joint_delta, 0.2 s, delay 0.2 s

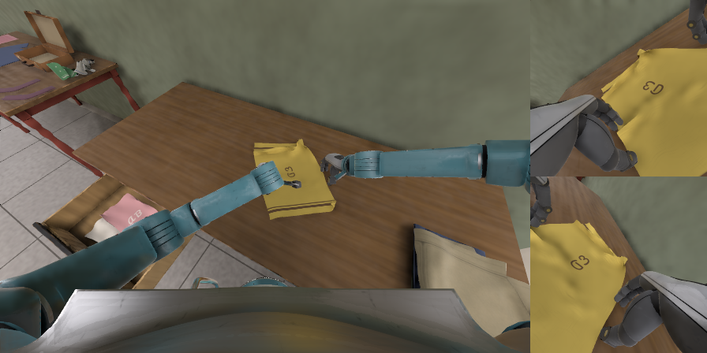R joints 87 47 -122 99 28 -38 83, 517 -238 842, 1 0 -100, 99 16 1, 50, tips 15 15 125, 21 80 125, 5 80 125. L joints 41 4 -63 86 -2 -87 70, 482 -4 835, -1 0 -100, -99 -16 1, 50, tips 15 -14 124, 21 -79 125, 4 -79 125. Torso joints 351. Base. Head 0 55. Camera 126 0 1397, 57 0 -82, 0 -100 0

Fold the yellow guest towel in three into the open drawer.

R496490500482507508496501t500500500i500500500m500500500 L501499500490498509501499t500500500i500500500m500500500 B500500500
